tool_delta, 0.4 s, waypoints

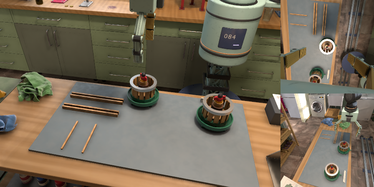R 20 432 808, 0 100 0, 24 0 97, 176. Camera 687, 1 62 78, 100 -1 0

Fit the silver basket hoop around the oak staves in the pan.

R501499497500500500500
